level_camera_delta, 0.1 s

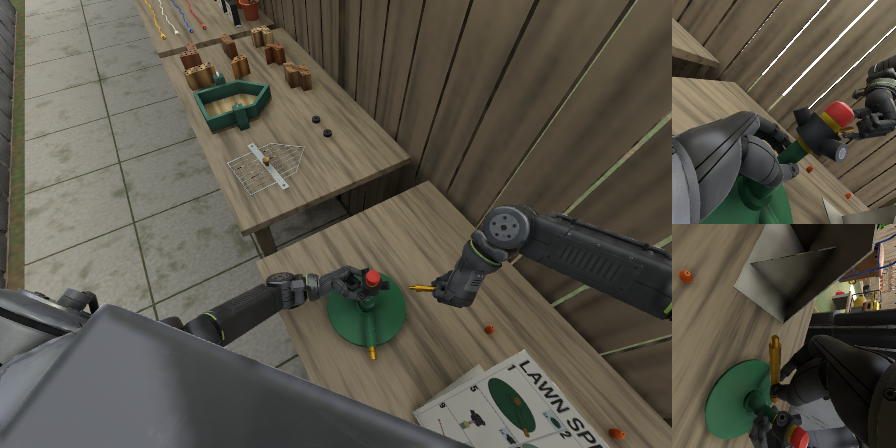R 202 584 231, -46 83 32, -6 33 -94, 1, tips 13 30 104, 13 48 106, 5 38 53, -8 36 47, -18 35 43. L 73 670 260, 86 4 -51, -51 1 -86, 16, tips 13 -25 104, 20 -54 105, 6 -54 105, -9 -35 47, -18 -35 43. Base. Camera 769, 0 83 56, 100 0 0

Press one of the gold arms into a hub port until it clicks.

R472498512499487503499t501513495i502487495m500500500r500499501l500500500 L498500501500500500485t502482493i498512496m499509496r500500500l500500500 B500500500
